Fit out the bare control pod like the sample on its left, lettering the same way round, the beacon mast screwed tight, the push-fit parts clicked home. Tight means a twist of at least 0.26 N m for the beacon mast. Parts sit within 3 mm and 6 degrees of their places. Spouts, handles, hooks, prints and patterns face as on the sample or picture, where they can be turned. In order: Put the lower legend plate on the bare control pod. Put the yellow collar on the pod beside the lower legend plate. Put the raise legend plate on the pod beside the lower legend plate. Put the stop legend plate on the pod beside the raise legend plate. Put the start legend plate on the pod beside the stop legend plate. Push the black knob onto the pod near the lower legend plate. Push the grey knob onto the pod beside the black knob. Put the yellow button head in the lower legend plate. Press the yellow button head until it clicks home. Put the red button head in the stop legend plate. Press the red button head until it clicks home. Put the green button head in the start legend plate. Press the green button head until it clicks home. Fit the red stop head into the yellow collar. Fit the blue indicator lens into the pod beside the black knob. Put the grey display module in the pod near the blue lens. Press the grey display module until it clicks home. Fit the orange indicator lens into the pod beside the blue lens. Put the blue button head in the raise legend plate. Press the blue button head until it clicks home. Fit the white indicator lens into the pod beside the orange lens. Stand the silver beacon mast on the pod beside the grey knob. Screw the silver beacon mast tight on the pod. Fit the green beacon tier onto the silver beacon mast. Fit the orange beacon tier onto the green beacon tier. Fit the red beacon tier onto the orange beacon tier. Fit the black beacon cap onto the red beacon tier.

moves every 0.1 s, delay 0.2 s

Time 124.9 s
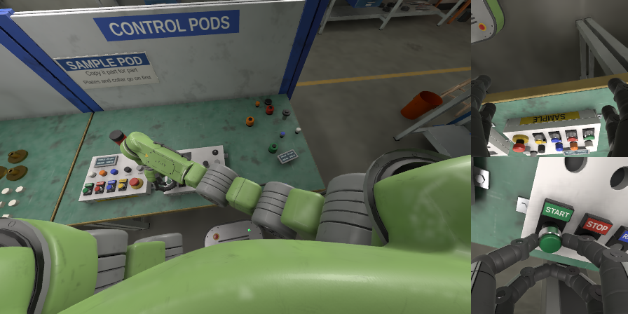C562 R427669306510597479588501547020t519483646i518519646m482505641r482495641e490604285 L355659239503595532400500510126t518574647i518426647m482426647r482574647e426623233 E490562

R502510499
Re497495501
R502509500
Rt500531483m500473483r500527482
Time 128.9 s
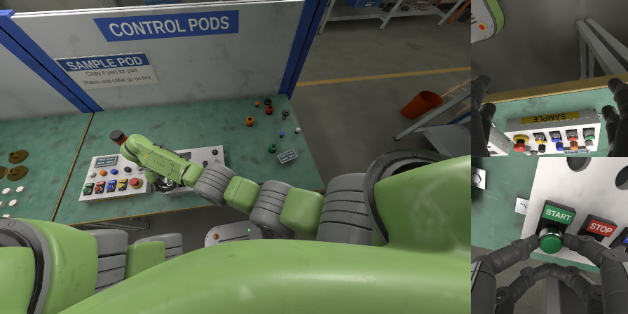C562 R426671306512597479588499547020t518484645i518520646m482505641r482495641e488602286 L355659239503595532400500510126t518574647i518426647m482426647r482574647e425623234 E490562

Rt501523490i500465483m500480488r500521488
R501500499t500508497i500487496m500493497r500508497
R501499499t500499500i500500501m500500501r500499500
Ri500501500m500501500
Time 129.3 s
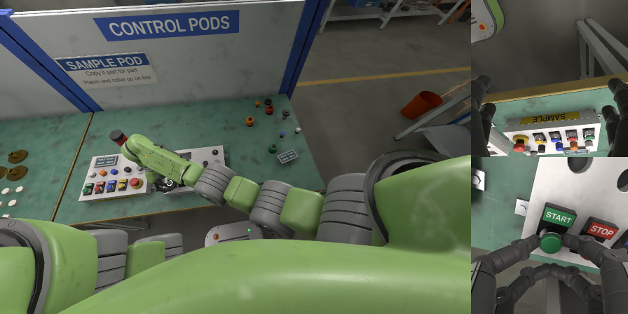C562 R426672306512597479588500547021t518483646i518520646m482505641r482495641e488603286 L355659239503595532400500510126t518574647i518426647m482426647r482574647e425623233 E490562

R501500499t500499499i500501499m500501499r500499499
Rt500498499i500501499m500502499r500499499
R501498499t500497500i500502500m500502500r500498500
R501493499t500498500
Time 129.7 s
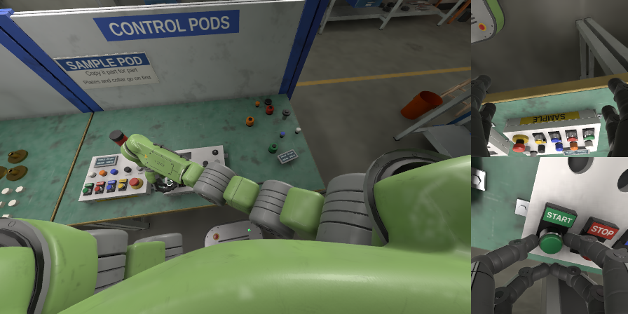C562 R426672306512597478588500547026t518481645i518523646m482507642r482493642e488602286 L355659239503595532400500510126t518574647i518426647m482426647r482574647e426623233 E490562

R501489499502500501500t500501500
R503489498511500506500t500500501m500506501r500494501
R506490496520500510500t500499501i500499500m500510503r500490503
R507493495518500509500t500498501m500511504r500489504
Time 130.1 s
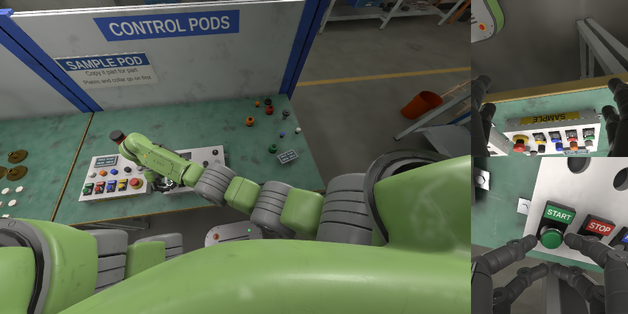C562 R426669306510598481588500547028t518480645i518524646m482509642r482491642e489602285 L355659239503595532400500510126t518574647i518426647m482426647r482574647e426623233 E490562

Rm500508503r500492503
R501499499t500498500m500505502r500495502
Rm500503501r500497501
Rm500502501
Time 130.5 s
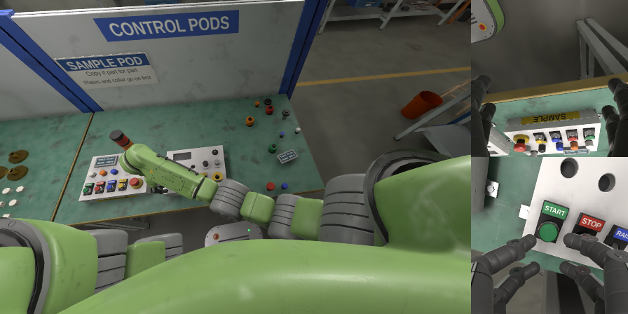C562 R427667306500600500588500547029t518478646i518524646m482520646r482480646e498611277 L355659239503595532400500510126t518574647i518426647m482426647r482574647e425623234 E490562

hold
hold
hold
hold
